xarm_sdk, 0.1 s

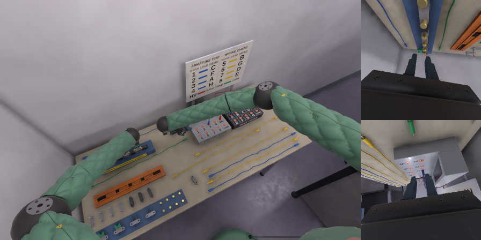R 833 -66 945, 1 -71 -70, 100 1 0, 22. L 903 400 945, 22 67 -71, -95 32 0, 22. Base. Camera 333 239 1867, 51 -26 -82, -50 -87 -4
right.set_servo_cartesian([833.1, -65.7, 944.9, -179.8, 45.2, 90.7])
right.set_gripper_position(173)
left.set_servo_cartesian([903.4, 400.4, 945.4, 179.8, 44.9, -108.9])
left.set_gripper_position(169)
base.move(0.0, 0.0, 0.0)

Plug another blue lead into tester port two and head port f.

right.set_servo_cartesian([832.7, -65.7, 945.2, -179.8, 45.2, 90.7])
left.set_servo_cartesian([903.0, 400.4, 945.8, 179.8, 44.9, -108.9])
base.move(19.4, -0.1, 1.3)
